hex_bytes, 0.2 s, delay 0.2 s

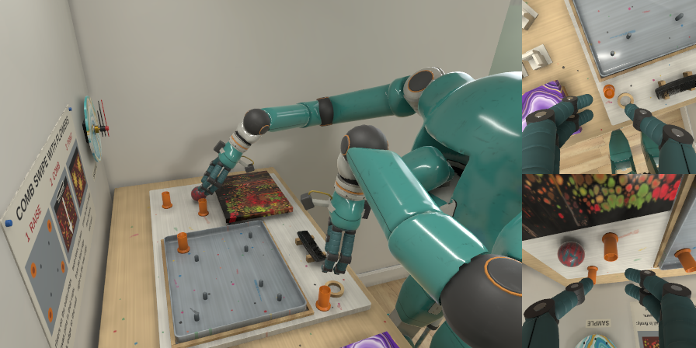R -157 499 898, -63 77 -8, 13 1 -99, 41, tips 0 -30 145, 12 29 147, -12 29 146. L 139 460 542, -13 99 2, 9 -1 100, 41, tips 0 30 146, 12 -29 146, -12 -29 147. Base. Camera 613, 0 46 89, 100 -1 0

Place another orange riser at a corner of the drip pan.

8898138DA800800800BD98008418018007BF8018007CC801800800800800800800AC5800800800800800800800800800800800800
